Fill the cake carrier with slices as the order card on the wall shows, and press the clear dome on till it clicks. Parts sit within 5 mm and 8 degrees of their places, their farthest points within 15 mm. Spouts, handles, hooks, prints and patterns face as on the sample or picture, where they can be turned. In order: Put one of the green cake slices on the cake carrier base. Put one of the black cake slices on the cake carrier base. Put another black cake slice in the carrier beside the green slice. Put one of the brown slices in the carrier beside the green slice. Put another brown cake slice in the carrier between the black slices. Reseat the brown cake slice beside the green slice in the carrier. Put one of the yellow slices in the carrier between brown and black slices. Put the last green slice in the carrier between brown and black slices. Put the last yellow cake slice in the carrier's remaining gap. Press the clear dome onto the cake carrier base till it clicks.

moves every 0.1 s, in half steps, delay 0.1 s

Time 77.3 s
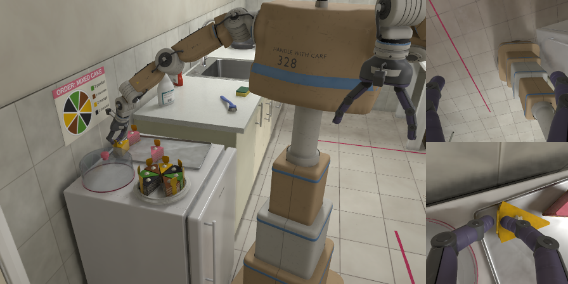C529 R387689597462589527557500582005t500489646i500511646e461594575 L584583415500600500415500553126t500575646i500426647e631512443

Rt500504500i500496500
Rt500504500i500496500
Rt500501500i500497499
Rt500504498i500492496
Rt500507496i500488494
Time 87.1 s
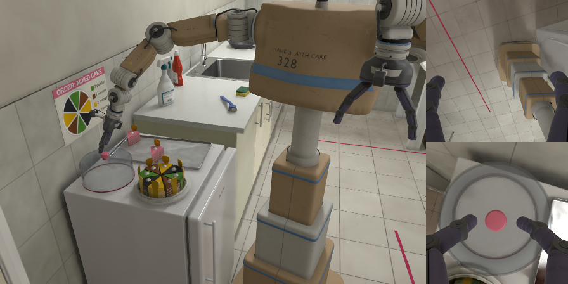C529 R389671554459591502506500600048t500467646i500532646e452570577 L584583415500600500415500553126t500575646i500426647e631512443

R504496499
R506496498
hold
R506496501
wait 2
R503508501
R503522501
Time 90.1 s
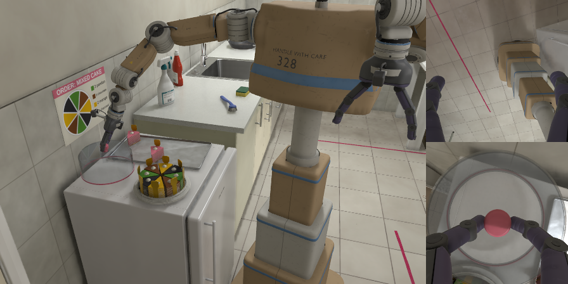C529 R392665553459591501504501600025t500479645i500521646e452566582 L584583415500600500415500553126t500575646i500426647e631512443

R561406482502490499500
R582438475502486499500
R598470469502484499500
R608490466502482499500
R613496466499482498500
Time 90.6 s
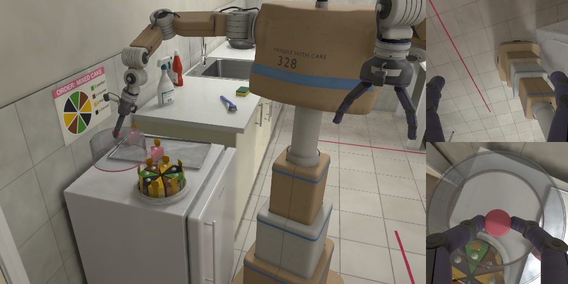C529 R409652547459591497494500600025t500479645i500521646e454561592 L584583415500600500415500553126t500575646i500426647e631512443

R614498464499482498500
R614498464499482498500
R613498466502482499500
R609498468502482499500
R588498473502486499500
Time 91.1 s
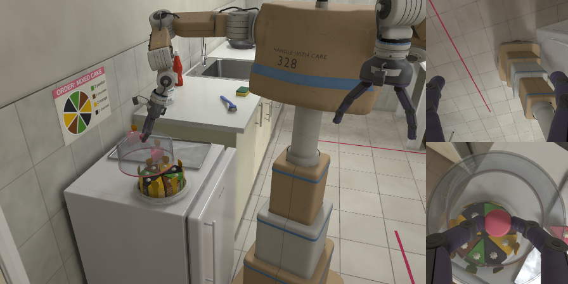C529 R440652537460591490476500597025t500479645i500521646e453561588 L584583415500600500415500553126t500575646i500426647e631512443

R568498479501488497500
R541498489
R518498497500498500500
R506498501500500500500
hold
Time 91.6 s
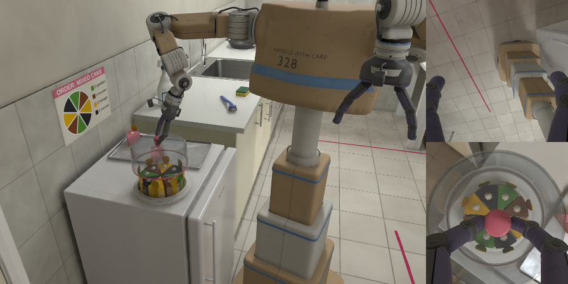C529 R449653534461591488471500596025t500479645i500521646e452562582 L584583415500600500415500553126t500575646i500426647e631512443

R503498501
R502508499503500498500
R501522497505500497500
R501544497
R503560501502500499500e500522478
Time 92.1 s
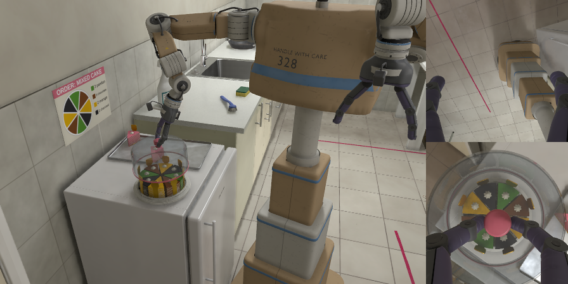C529 R448658533463592490471498596025t500479645i500521646e452564580 L584583415500600500415500553126t500575646i500426647e631512443

R502566503e501524477
R503562501
R504550502
R504536502
R504524502
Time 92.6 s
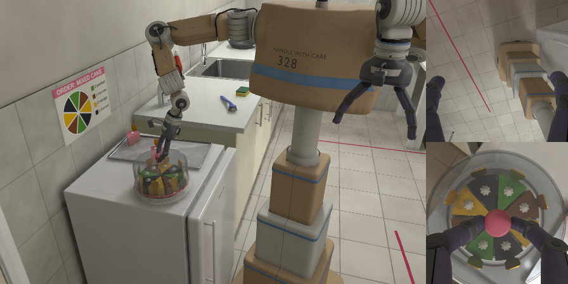C529 R448672534463592491471498596025t500479645i500521646e452569576 L584583415500600500415500553126t500575646i500426647e631512443

R504516499
R503506501
R503504501
hold
hold
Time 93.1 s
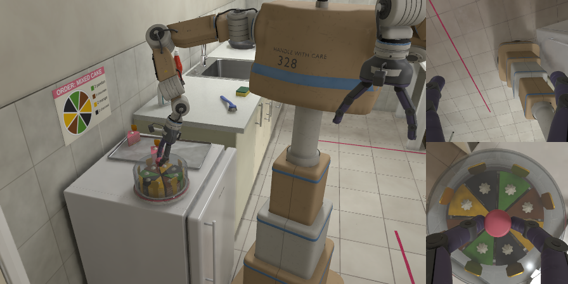C529 R448676533463592491471498596025t500480645i500521646e453572575 L584583415500600500415500553126t500575646i500426647e631512443

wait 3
R503502501
R503506501
R503512501
R503516501
R502518503
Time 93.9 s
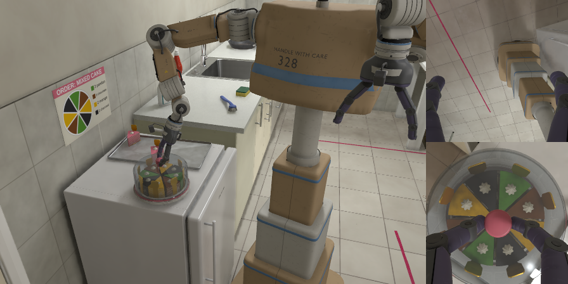C529 R448677533462592490472498596025t500480644i500522646e453572574 L585583415500600500415500553126t500575646i500426647e631512443

R502520503
R502520503
hold
hold
R502508503
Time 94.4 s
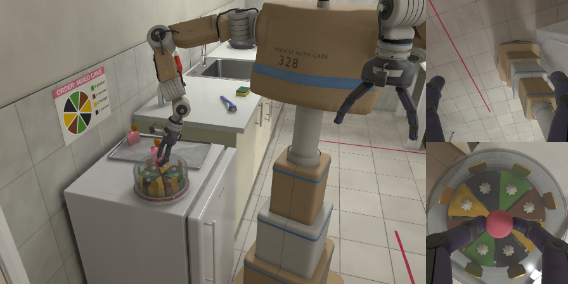C529 R448677533462592490472498596025t500481644i500523645e453573574 L585583415500600500415500553126t500575646i500426647e630512443

R502500503
R502494503
R502490503
R501490502
R503490501
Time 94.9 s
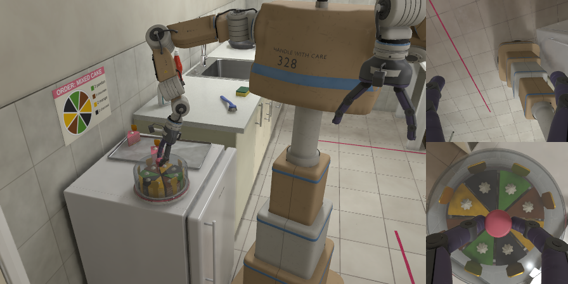C529 R448677534463593491471498596025t500480645i500522646e453572575 L584583415500600500415500553126t500575646i500426647e631512443

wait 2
R503494501t500519492i500472488
Rt500506498i500490497
Rt500499500i500501500
R503488501t500497500i500503500
R503472501t500495500i500504500
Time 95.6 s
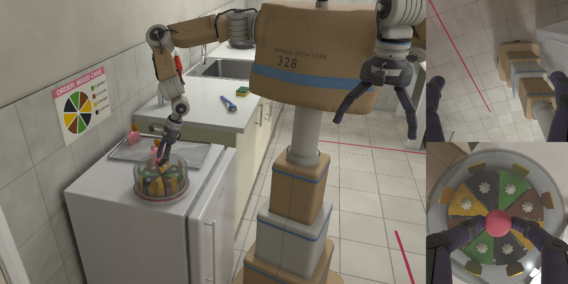C529 R448676534463592491471498596029t500478645i500524646e453572575 L584583415500600500415500553126t500575646i500426647e631512443

R503456501t500482501i500517500
R504440502t500472501i500527500
R504428502t500474500i500526500
R503426501
R501432502
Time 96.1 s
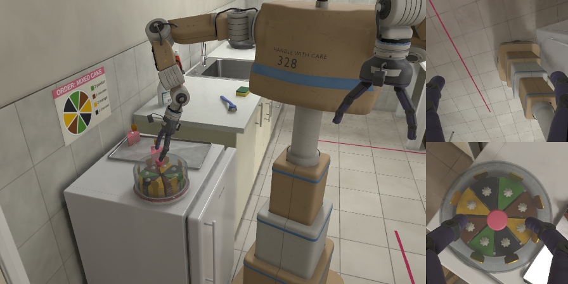C529 R448663533463592490471499596085t500449646i500550647e452565580 L584583415500600500415500553126t500575646i500426647e631512443

R501448502
R503468501
R503484501
hold
hold
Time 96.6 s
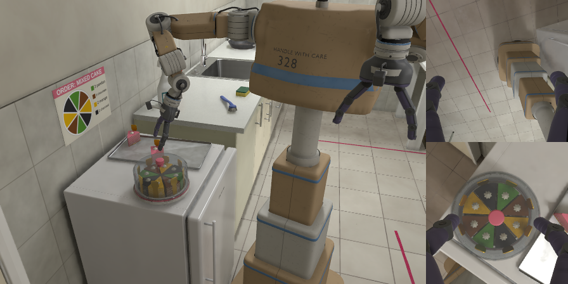C529 R448654534463592490471498596092t500445646i500554647e452562581 L584583415500600500415500553126t500575646i500426647e631512443

hold
hold
hold
R504498499
hold
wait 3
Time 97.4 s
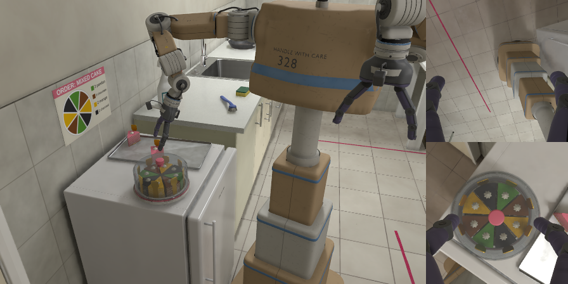C529 R448654533463592491471498596092t500445646i500554647e452562581 L584583415500600500415500553126t500575646i500426647e631512443

hold
hold
hold
hold
hold
